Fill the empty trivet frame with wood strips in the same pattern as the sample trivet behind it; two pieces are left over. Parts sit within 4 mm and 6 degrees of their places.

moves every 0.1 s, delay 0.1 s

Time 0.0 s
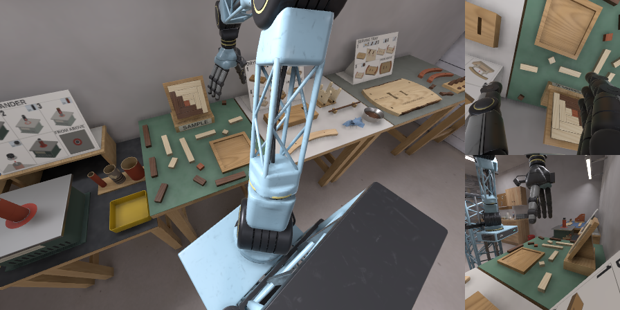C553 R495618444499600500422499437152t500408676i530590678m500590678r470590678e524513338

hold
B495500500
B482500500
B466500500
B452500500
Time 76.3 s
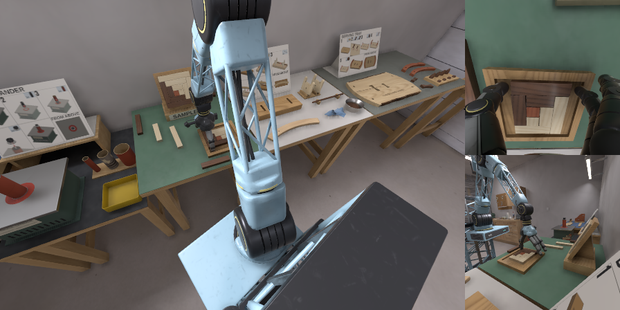C553 R465679417498600503461496592132t500421676i530611667m500576678r470611667e499520348

R500484499t500491501i500510492m500510500r500510492
R501478499500499500500t500493500m500510500r500507494
R502478496499495500500t500494499i500504497m500507500
R504481490499488499500t500497499
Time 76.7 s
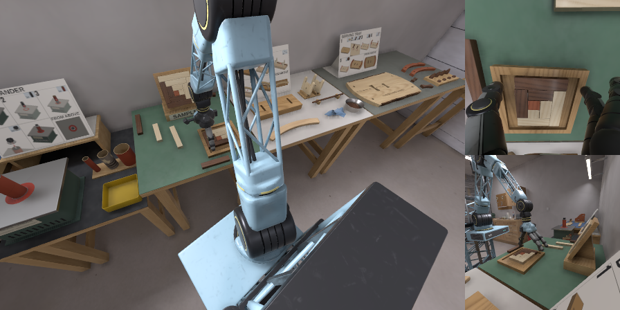C553 R465672416498600504460496592152t500410676i530623658m500589678r470623658e500518345

R506488482499479499500r500501499
R508494475500471499500
R511499470499465499500
R511500467499461499500
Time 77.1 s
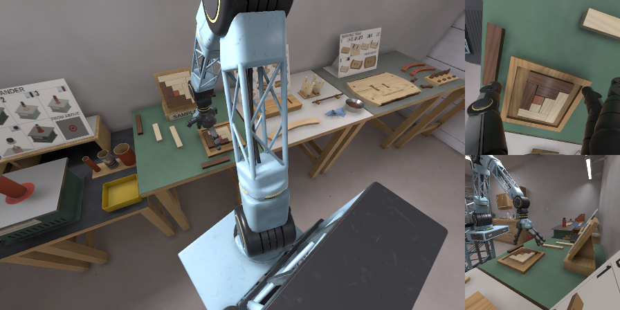C553 R468668409499600503433497575152t500408676i530624657m500591678r470624657e505514338

R511500466499458499500
R512500465499458499500
R512501465499458499500
R512501465498459499500
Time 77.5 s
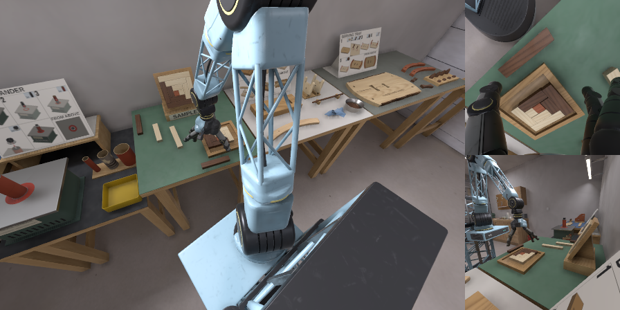C553 R473668395499600502403498526152t500407676i530624657m500591678r470624657e511510331

R511502468498462500500
R510503472499467500500
R508503479499474500500
R505502485499483500500
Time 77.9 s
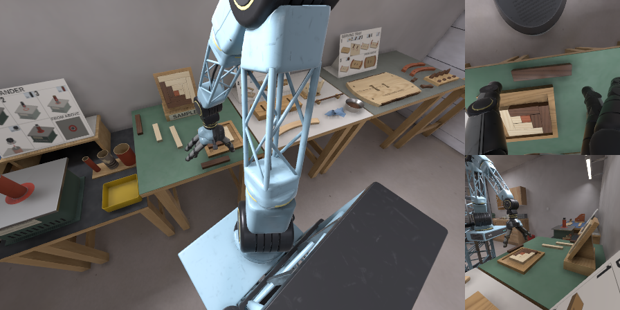C553 R477669383499600501403499475152t500407676i530624657m500591678r470625657e516508325

R502502493499491500500
hold
R500500500
hold
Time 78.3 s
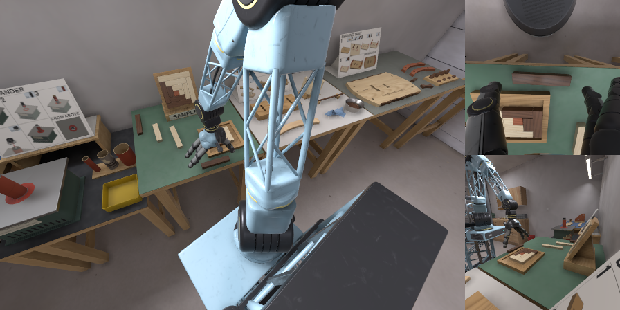C553 R478669380499600500407499463152t500407676i530624657m500591678r470625657e517507323

R500500500500500500500
R500500500
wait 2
R500506500
R499513500500501500500
R499521500
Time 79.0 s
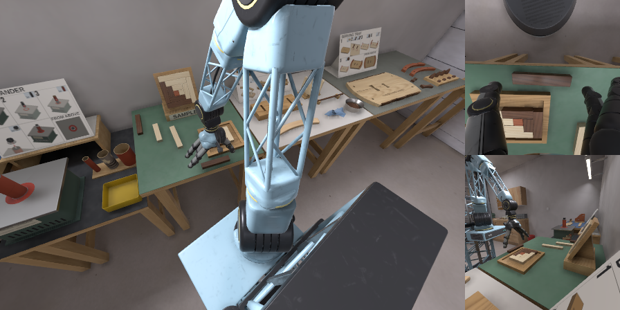C552 R478671380499600500407499463152t500407676i530624657m500591678r470625657e517507324

R499524500
R500522500
R500517500
R500509500
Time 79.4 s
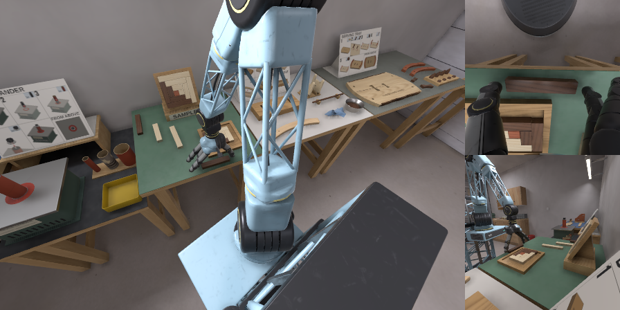C553 R478680380499600499407498464152t500407676i530624657m500591678r470625657e515511333

R500503500
hold
hold
Rt500504500m500496500
Rt500506500m500493500
